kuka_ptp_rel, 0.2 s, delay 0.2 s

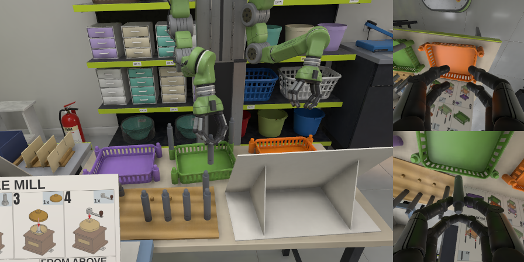R joints -8 -7 42 74 149 107 47, 568 -112 177, 34 10 -94, -31 95 -1, 15, tips 19 -15 146, 18 16 146, -18 5 141, -18 -5 141. L joints 31 -37 40 113 150 133 18, 356 271 194, 29 -19 -94, 0 98 -19, 34, tips 18 25 147, 18 -25 147, -18 -25 147, -18 25 147. Torso joints 773. Base. Camera 1258 -190 613, -87 3 -50, 5 100 -3

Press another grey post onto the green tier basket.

R: PTP_REL {A1 -5.31, A2 1.73, A3 -1.13, A4 -0.95, A5 -0.24, A6 -1.10, A7 2.75}
R: GRIP(0.4)
R: SET_thumb({thumb_x -0.9, thumb_y -0.1, thumb_z -0.2})
R: SET_index({index_x 1.0, index_y -0.8, index_z -1.0})
L: PTP_REL {A1 0.04, A2 -0.10, A3 0.01, A4 0.11, A5 0.02, A6 0.00, A7 -0.04}
L: GRIP(34.6)
